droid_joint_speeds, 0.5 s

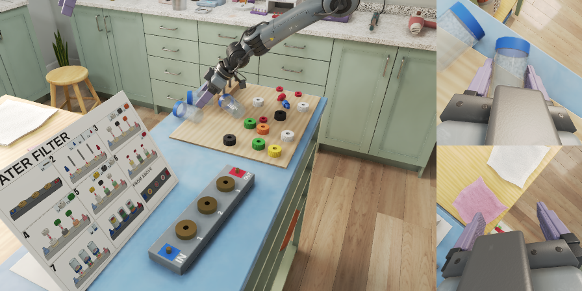R joints -8 3 12 128 23 -92 -17, 429 -382 353, 46 -14 -88, -29 -96 0, 94. L joints -26 2 -57 75 24 -16 -12, 131 -113 33, 45 -42 -79, -68 -73 0, 58. Torso joints 756. Base. Camera 839 780 638, -54 -61 -58, -74 67 -1

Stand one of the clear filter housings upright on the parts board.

[0.00, 0.00, 0.00, 0.00, 0.00, 0.00, 0.00, 0.00, 0.05, 0.12, -0.05, 0.43, -0.10, -0.76, -0.33, 0.51, 0.000, 0.000, 0.000, 0.000]
